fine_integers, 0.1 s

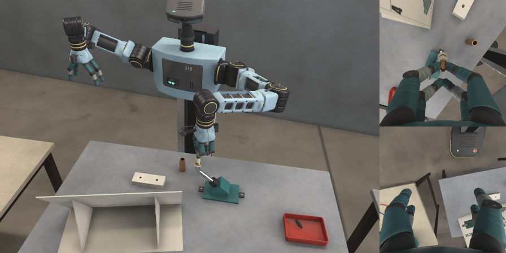R 363 -333 327, 0 0 -100, 0 100 0, 112, tips 19 -66 131, 19 66 131, -19 66 131, -19 -66 131. L 485 229 204, 0 -1 -100, -81 -59 0, 4, tips 18 10 130, 19 -10 131, -19 -5 131, -19 5 130. Base. Camera 1244 455 972, -73 -27 -63, -35 94 1
36327,-33258,32651,3,-31396,12,11170,1856,-6589,13114,1857,6581,13117,-1857,6579,13118,-1857,-6574,13120,48499,22916,20425,27954,-14220,53,355,1809,1023,13012,1857,-951,13084,-1857,-451,13072,-1857,522,12994,0,0,0

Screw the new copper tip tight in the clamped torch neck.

36297,-33278,32655,2,-31396,2,11170,1856,-6583,13117,1857,6567,13123,-1857,6567,13123,-1857,-6567,13123,49643,23268,20469,21947,-22501,-21,0,1812,-886,11996,1857,2058,11220,-1857,2398,11077,-1857,-2124,11138,0,-5,-1
